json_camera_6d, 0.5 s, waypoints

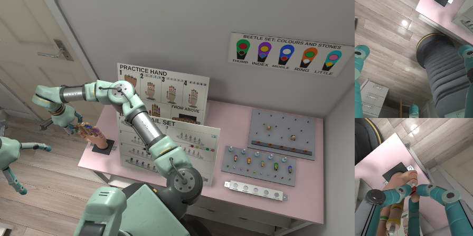R -443 41 1140, 8 49 87, -19 -85 49, 12, tips 0 -13 146, 11 7 146, -14 8 147. L -478 149 827, 8 49 87, 73 -62 28, 142, tips 0 82 147, 71 -41 147, -71 -41 147. Base. Camera 1149, -8 -49 -87
{"right": {"position": [-0.443, 0.041, 1.140], "rotation": [-0.978, 0.205, -0.028, -0.192, -0.848, 0.494], "gripper": 0.012, "thumb": [0.000, -0.013, 0.146], "index": [0.011, 0.007, 0.146], "middle": [-0.014, 0.008, 0.147]}, "left": {"position": [-0.478, 0.149, 0.827], "rotation": [-0.679, -0.609, 0.411, 0.730, -0.623, 0.283], "gripper": 0.142, "thumb": [0.000, 0.082, 0.147], "index": [0.071, -0.041, 0.147], "middle": [-0.071, -0.041, 0.147]}, "base": [0.000, 0.000, 0.000]}

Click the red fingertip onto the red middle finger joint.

{"right": {"position": [-0.442, 0.047, 1.147], "rotation": [-0.987, 0.154, 0.054, -0.110, -0.871, 0.478], "gripper": 0.000, "thumb": [-0.001, -0.004, 0.142], "index": [0.004, 0.003, 0.143], "middle": [-0.003, -0.002, 0.140]}, "left": {"position": [-0.478, 0.149, 0.828], "rotation": [-0.679, -0.609, 0.411, 0.730, -0.623, 0.282], "gripper": 0.142, "thumb": [0.000, 0.082, 0.147], "index": [0.071, -0.041, 0.147], "middle": [-0.071, -0.041, 0.147]}, "base": [0.000, 0.000, 0.000]}
